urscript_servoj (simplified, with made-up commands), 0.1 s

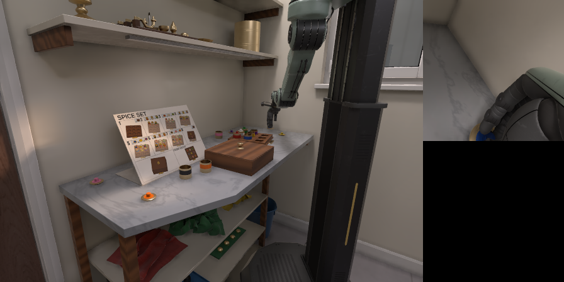R joints 95 45 48 0 -56 0, 34 -780 52, 0 0 -100, -8 -100 0, 6, tips 19 41 149, 31 65 150, 8 67 150, -14 49 78. Torso joints 665. Base. Camera 383 941 402, 6 -96 -27, -100 -6 0
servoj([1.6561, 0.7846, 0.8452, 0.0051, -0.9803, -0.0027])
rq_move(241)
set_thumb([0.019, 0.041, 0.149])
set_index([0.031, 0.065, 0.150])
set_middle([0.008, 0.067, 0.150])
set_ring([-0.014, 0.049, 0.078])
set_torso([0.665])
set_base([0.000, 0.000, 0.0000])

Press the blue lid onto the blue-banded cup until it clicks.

servoj([1.6435, 0.7117, 1.0424, 0.0137, -1.1057, -0.0170])
rq_move(255)
set_thumb([0.020, 0.050, 0.147])
set_index([0.029, 0.061, 0.148])
set_middle([0.007, 0.062, 0.148])
set_ring([-0.014, 0.049, 0.074])
set_base([0.000, 0.000, 0.0004])
